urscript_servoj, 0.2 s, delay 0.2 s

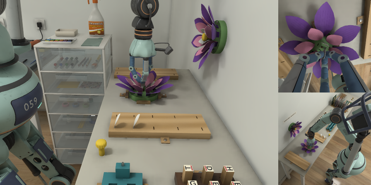R joints -22 31 113 -5 29 152, 406 168 74, 0 0 -100, -59 -80 0, 0, tips 0 -10 146, 7 4 147, -6 3 147. Torso joints 290. Base. Camera 481 -534 365, -10 89 -44, 99 13 3
servoj([-0.3759, 0.5462, 1.9781, -0.0875, 0.5080, 2.6571])
rq_move(254)
set_thumb([0.000, -0.010, 0.146])
set_index([0.007, 0.004, 0.147])
set_middle([-0.006, 0.003, 0.147])
set_torso([0.290])
set_base([0.000, 0.000, 0.0000])

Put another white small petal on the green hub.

servoj([-0.3600, 0.5395, 2.0149, -0.0887, 0.4776, 2.6437])
rq_move(255)
set_thumb([0.000, -0.007, 0.145])
set_index([0.003, 0.001, 0.144])
set_middle([-0.001, 0.001, 0.144])
